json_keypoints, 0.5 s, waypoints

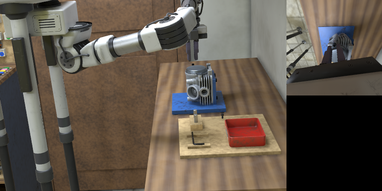R 638 244 180, -1 0 -100, 98 22 -1, 16. Base. Camera 628 -1573 657, -10 94 -32, 99 8 -8
{"arm": {"points": [638.5, 244.1, 299.7, 620.2, 239.8, 179.8, 655.3, 247.6, 179.6]}, "base": [0.0, 0.0, 0.000]}

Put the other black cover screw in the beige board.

{"arm": {"points": [637.8, 243.2, 277.9, 620.6, 239.3, 157.9, 655.7, 247.1, 158.0]}}
